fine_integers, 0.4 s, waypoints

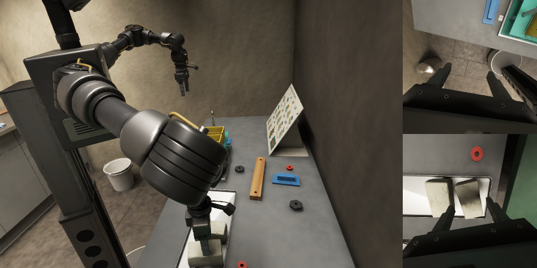R 282 -405 890, 0 0 -100, -34 -94 0, 72. L 508 431 1117, 0 0 -100, -54 -84 0, 82. Base. Camera 173 -882 1486, 26 86 -44, 93 -35 -13
28246,-40523,88962,-30920,5428,-40,7235,50837,43064,111673,-30127,8852,-7,8232,0,0,0

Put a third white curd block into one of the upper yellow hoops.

27427,-40304,86236,-30918,5426,-34,7235,50827,43025,111687,-30122,8854,-7,8232,2,0,-1
